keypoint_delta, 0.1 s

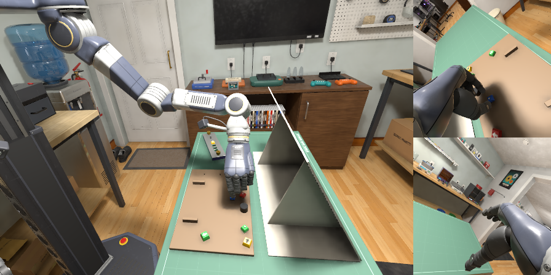R -226 221 104, 56 77 -32, 67 -64 -38, 96, tips 15 -12 123, 21 106 124, 4 106 125, -13 107 122, -28 104 102. L 45 425 436, 0 100 0, 13 0 99, 10, tips 15 -29 124, 15 -64 125, 7 -43 74, -10 -40 66, -21 -39 60. Base. Camera 471, -4 49 87, 100 7 0

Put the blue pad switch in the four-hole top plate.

R500500500t500500500i500500500r500500500 L499516500500499496501500505t500500500i500500500m500500500r500500500l500500499 B500500500
